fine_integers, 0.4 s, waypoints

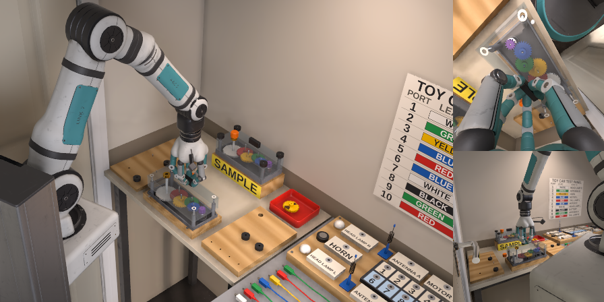R 487 -116 914, 0 0 -100, 34 94 0, 20, tips 0 -23 145, 10 -2 146, 11 11 144, -11 11 144, -11 -3 145. Base. Camera -640 -737 1928, 75 34 -58, 45 -89 7
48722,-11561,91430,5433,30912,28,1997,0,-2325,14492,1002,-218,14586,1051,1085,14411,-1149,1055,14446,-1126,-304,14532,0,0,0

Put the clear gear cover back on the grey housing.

48793,-11592,90764,5292,30989,-8,513,-100,-525,13492,-2398,-405,11887,-1248,383,13110,1551,356,12945,1875,-1111,12533,-3,3,0
